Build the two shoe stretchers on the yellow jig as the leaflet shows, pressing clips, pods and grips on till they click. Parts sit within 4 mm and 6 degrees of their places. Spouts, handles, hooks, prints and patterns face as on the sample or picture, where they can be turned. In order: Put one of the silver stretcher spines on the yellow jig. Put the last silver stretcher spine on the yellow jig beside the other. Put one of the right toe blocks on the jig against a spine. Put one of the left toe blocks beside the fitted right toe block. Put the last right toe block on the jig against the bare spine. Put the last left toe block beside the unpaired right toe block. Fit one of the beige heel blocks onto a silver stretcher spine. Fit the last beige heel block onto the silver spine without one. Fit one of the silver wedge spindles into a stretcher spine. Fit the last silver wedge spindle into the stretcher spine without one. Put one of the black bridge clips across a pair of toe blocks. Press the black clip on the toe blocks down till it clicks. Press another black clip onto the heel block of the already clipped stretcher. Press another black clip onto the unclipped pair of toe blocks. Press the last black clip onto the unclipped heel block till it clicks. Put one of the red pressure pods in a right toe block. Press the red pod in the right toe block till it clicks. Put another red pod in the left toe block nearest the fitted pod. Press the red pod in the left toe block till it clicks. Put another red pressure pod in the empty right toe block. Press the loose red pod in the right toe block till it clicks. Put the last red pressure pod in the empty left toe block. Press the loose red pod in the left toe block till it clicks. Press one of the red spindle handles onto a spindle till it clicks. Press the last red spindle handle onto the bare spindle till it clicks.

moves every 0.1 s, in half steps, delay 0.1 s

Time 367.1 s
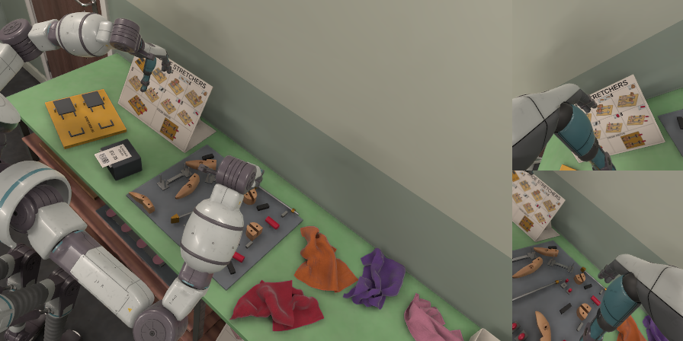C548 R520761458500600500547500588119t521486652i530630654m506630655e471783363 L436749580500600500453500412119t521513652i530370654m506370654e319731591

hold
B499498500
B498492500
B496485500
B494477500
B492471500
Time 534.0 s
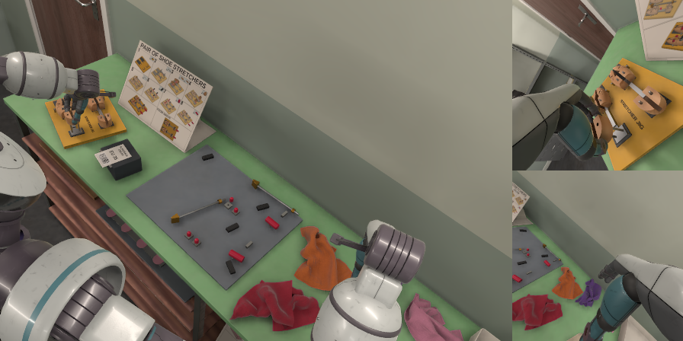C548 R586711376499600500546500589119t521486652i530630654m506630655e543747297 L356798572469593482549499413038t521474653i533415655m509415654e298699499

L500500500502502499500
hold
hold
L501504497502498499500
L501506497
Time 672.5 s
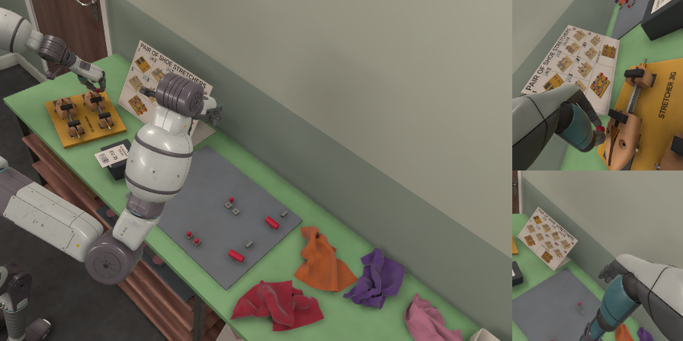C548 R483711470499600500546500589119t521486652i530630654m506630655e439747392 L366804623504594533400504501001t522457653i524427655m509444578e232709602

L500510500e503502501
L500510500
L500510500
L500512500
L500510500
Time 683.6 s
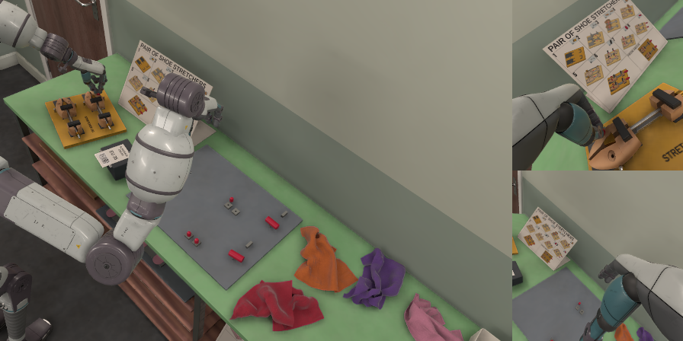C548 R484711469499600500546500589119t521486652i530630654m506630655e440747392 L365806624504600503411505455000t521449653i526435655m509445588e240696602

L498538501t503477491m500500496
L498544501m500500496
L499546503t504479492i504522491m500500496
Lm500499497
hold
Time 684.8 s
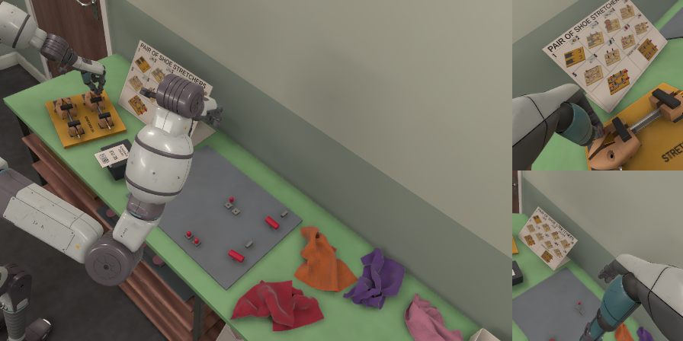C548 R484711469499600500546500589119t521486652i530630654m506630655e440747392 L366806623504600503411505455000t520448653i526435655m509444580e240697602

L500452500t501513500i497484501m500501511e486474496
L499440498t501514501i498486500m500500508e477484497
L496450498t500512501m500500506e480488498
L500458500m500500503
L504468502i500499500
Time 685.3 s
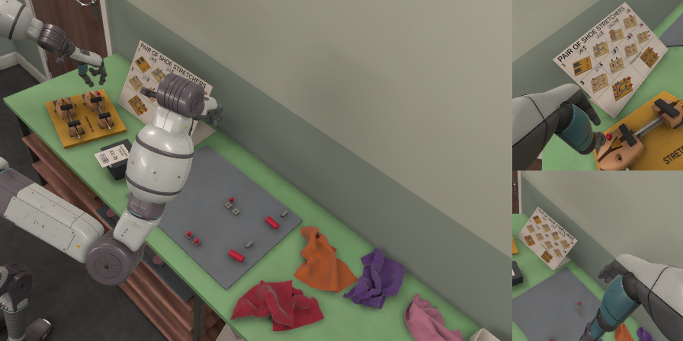C548 R484710469499600500546500589119t521486652i530630654m506630655e440747392 L365794623504600503411505455009t522462653i523421655m509446592e237692601

L502484499
hold
L500498500
hold
hold
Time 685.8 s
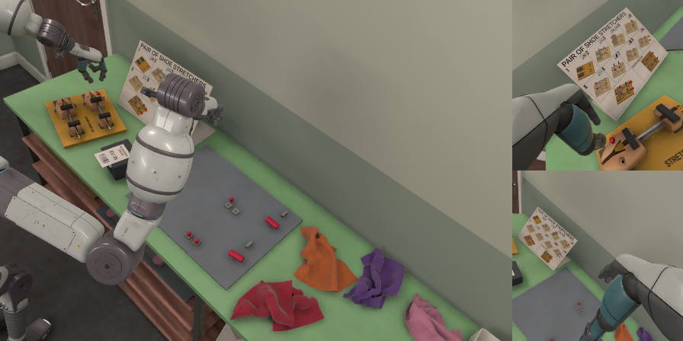C548 R484711470499600500546500589119t521486652i530630654m506630655e440747392 L366791624504600503411504455010t522463653i523420655m509446593e236689601

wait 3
L499502498
hold
hold
L500502500
hold
hold
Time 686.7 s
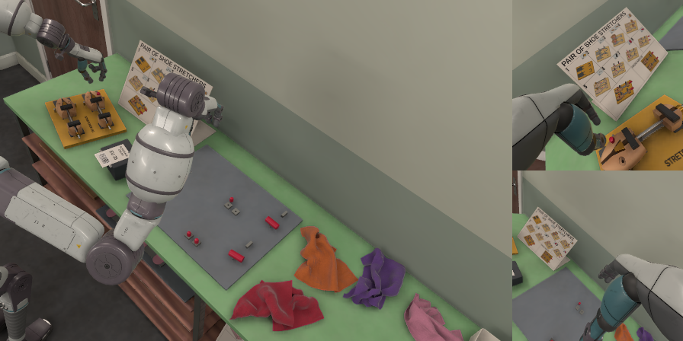C548 R484711470499600500546500589119t521486652i530630654m506630655e440747392 L365791623504600503411504455010t522463653i523420655m509446593e236689601

hold
B499497500
B498494500
B498491500
B497488500
B496485500
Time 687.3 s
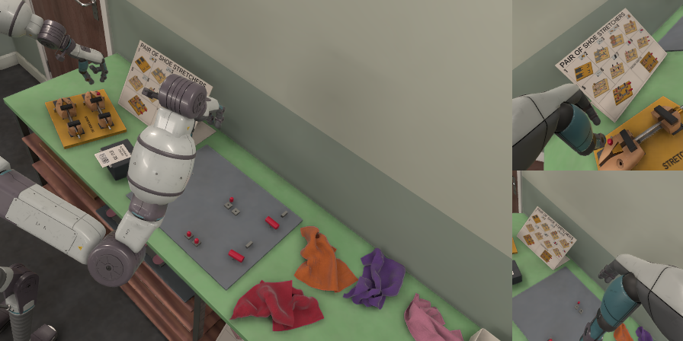C548 R486711468499600500546500589119t521486652i530630654m506630655e441747390 L367791622504600502411505455010t522463653i523420655m509446593e237689599

B495482500
B494479500
B493477499
B493474499
B492472500
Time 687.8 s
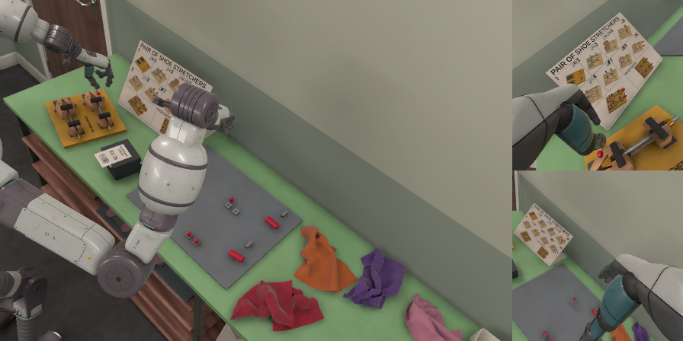C548 R492711462499600500546500589119t521486652i530630654m506630655e449747383 L374791615504600502411504455010t522463653i523420655m509446593e245689593

B491469500
B491467500
B491465499
B490464500
B489462500
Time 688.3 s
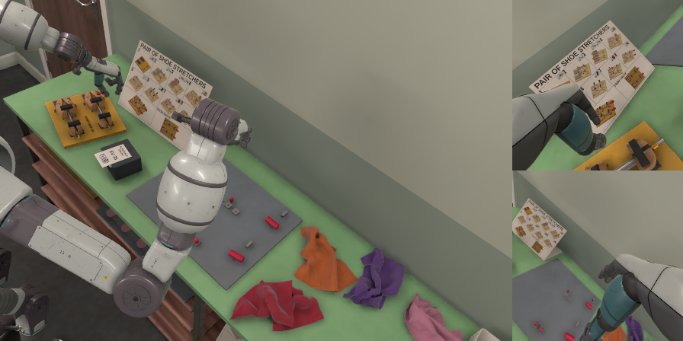C548 R506711449499600500546500589119t521486652i530630654m506630655e460747372 L388791603504600502411504455010t522463653i523420655m509446593e257689582

B489461500
B489459499
B488459499
B488458499
B488458500
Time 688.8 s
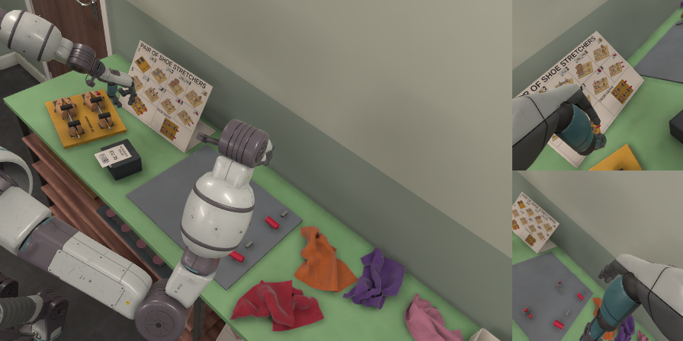C548 R521711434499600500547500588119t521486652i530630654m506630655e475747357 L403791588504600502411504455010t522463653i523420655m509446593e272689567

B488457500
B488457500
B489458499
B489458499
B489459499
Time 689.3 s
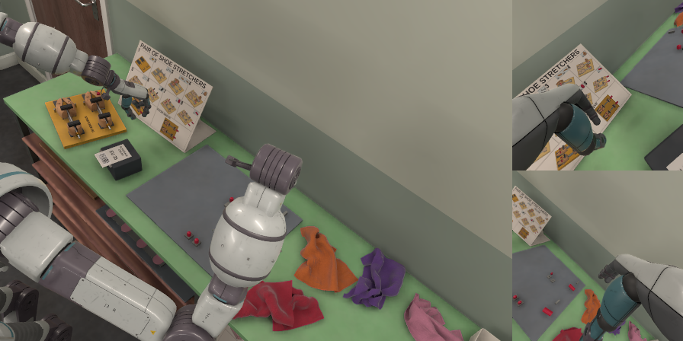C548 R538711418499600500547500588119t521486652i530630654m506630655e492747342 L420791572504600503411504455010t522463653i523420655m509446593e289689552

B488460500
B489461500
B489462500
B490464499
B491466499
